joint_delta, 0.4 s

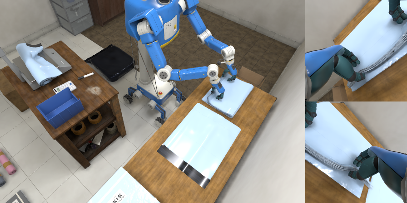R joints 36 15 -19 85 14 -88 27, 638 -118 839, -15 0 -99, 99 0 -15, 28, tips 16 28 125, 21 71 125, 4 72 124. L joints 37 13 -23 85 13 -88 32, 631 80 839, -15 0 -99, -99 1 15, 34, tips 15 -16 125, 21 -64 126, 4 -66 125. Torso joints 604. Base. Camera 805 -1058 1967, -35 44 -83, 77 64 1

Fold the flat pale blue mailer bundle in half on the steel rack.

R532493508444524476486496t499508499i500502501m500503502 L529491510447528475484493t500498500i500503499m500509500 B500500500
